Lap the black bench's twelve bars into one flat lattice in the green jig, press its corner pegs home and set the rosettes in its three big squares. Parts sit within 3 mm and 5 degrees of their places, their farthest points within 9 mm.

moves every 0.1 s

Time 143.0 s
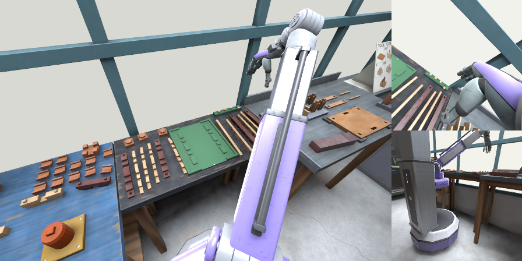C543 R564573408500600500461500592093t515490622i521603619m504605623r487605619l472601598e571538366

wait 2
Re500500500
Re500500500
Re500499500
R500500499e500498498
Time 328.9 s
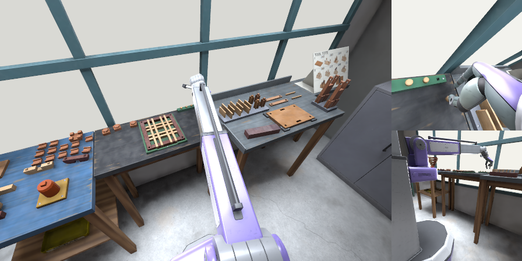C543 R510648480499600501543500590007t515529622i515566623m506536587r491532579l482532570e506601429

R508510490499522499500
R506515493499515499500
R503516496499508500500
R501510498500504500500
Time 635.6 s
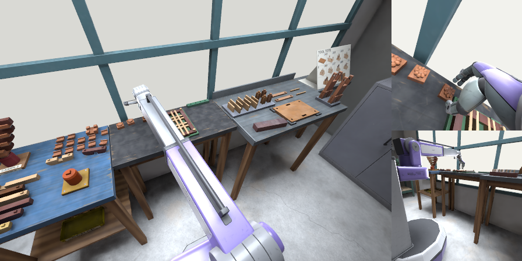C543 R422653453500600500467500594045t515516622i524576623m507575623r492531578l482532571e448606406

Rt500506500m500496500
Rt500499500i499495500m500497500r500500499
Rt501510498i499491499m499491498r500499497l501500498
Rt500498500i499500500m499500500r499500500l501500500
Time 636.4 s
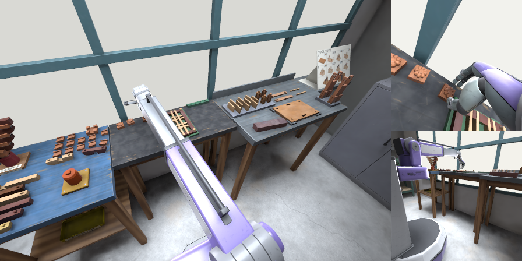C543 R422654453500600500467500594036t515522622i523573623m506573623r491532578l482532570e448606406

R500501501500499500500
R500505502
R500510502
R500512501
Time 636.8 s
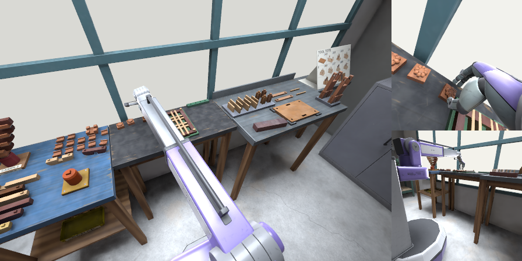C543 R421657454500600500466500594036t515522622i523573623m506573623r492532578l482532570e447608407

R500511500
R501508499
R501504499
hold
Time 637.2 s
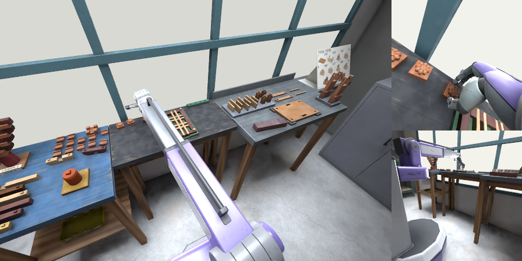C543 R421660454500600500466500594036t515522622i523573623m506573623r492532578l482532570e447611407

R501499500
Rt500505500i500496500m500497500
Rt500507500i500495500m500495500
Ri500494500
Rt500506500i500494500m500495500
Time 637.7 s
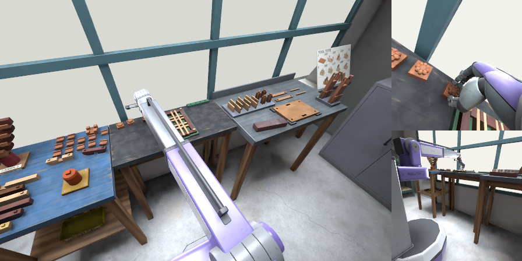C543 R421660454500600500466500594028t515527623i523569623m506570623r492532578l482532570e447611407

Rt500503499i500498500m500499500
Rt501508497i500497499m500497499r500499497l500500499
Rt501513496i499495499m500495498r500499496l501499496
Rt501513496i499494499r500499496l502499496
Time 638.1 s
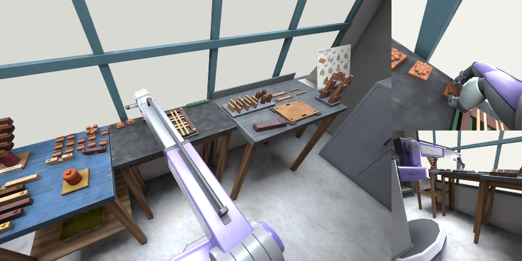C543 R421660454500600500466500594026t515528622i524568623m506569623r492531577l482532569e447611407

Rt501513496i499492499m500493498r500499496l502500496
Rr500499496l502500496
Rr500499496l501499496
Rr500499496l501499496
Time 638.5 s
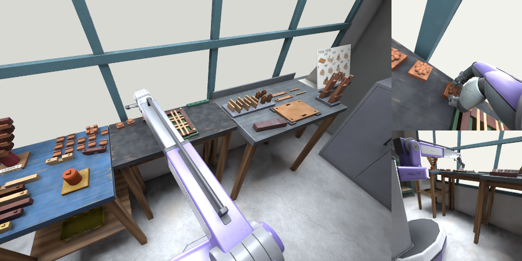C543 R421660454500600500466500594025t515528622i524567623m506569623r492530573l484531564e447611407

Rr500499496l500499496
R501496499
R501479499r500499496l500500497
R505463500499499500500
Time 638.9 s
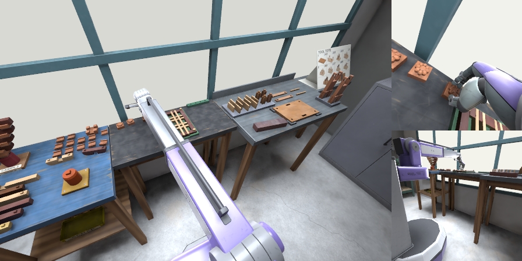C543 R421657454500600500466500594025t515528622i524567623m507569623r492529569l483530559e447609407

R524466502497498501500r500500496
R545482504494498503500
R559494506493498503500r500500497l500501499
R560498506493498503500
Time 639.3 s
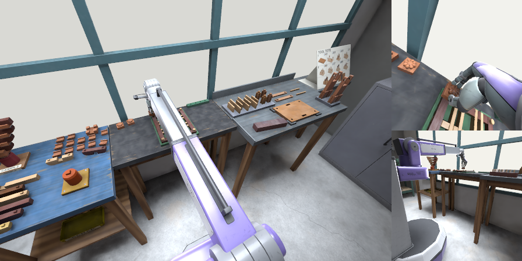C543 R433649455498600495464504593025t515528622i524567623m507569623r492529566l483530557e462600411

R557500505493498503500
R550502504494498503500
R538504503496498502500
R525506502497499501500
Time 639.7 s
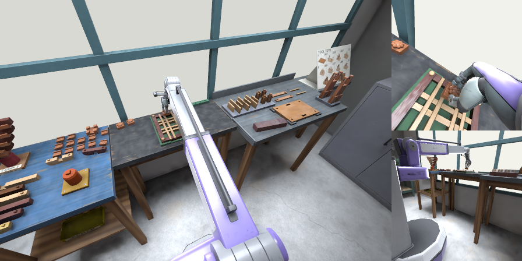C543 R456650457493599485461511591025t515528622i524567623m507569623r492529565l483531556e481601416

R513504500
hold
hold
hold
R501502499500500499500
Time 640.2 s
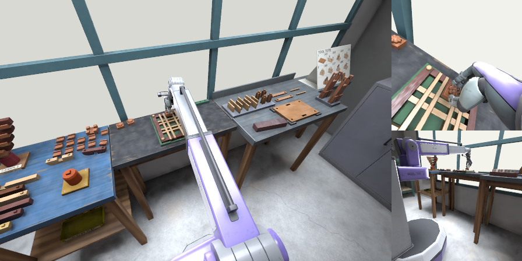C543 R459651457493598484460512591025t515528622i524567623m507569623r492529565l483531556e484602417

R502504499
R502505499500501499500
R502504500
R501503502
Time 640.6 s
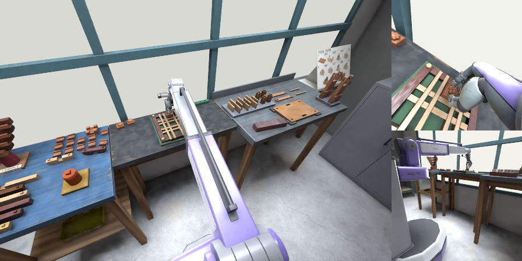C543 R459653457495599484461513591025t515528622i524567623m507569623r492529565l483531556e484603417

R502502504501500500500
R502504502503499499500
R501504497505499498500
R499504494508500497500
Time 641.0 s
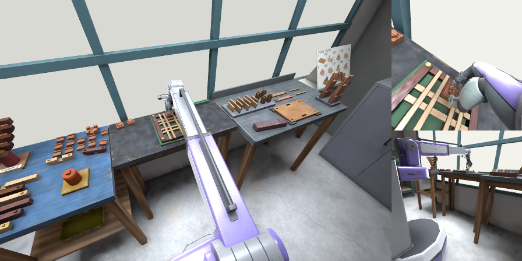C543 R460655458496599486461511591025t515528622i524567623m507568623r492529565l483531556e484605416

R499505494510500496500
R499505495509500497500
R500505496507500498500
hold
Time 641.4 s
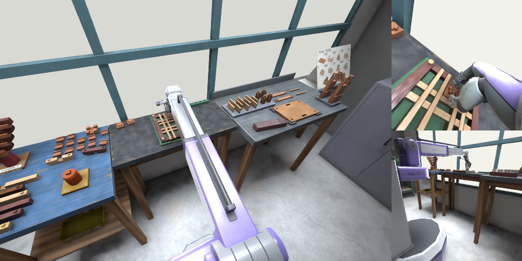C543 R459657457500600499461501592025t515528622i524567623m507569623r492529565l483531556e482609409

R501501498
Rt502512497r500500498
hold
hold
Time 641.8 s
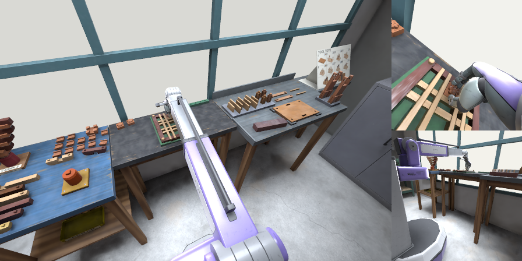C543 R459658456501600500461500592025t515528622i524567623m507569623r492528564l483531556e481610408

Rt501506498i499496499m500497499r500500499
Rt499500500i499500500m500501500r500500501
Rt500499500i500501500
hold
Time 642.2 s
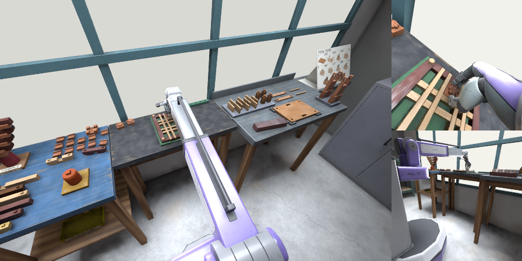C543 R459658456501600500461500592028t515527622i524569624m507570623r492528565l483531556e481610408

Rt500499500i500501500m500501500
Rt500499500
Rt500495500i500505500m500505500
Rt500493500i500506500r500500504l499501504
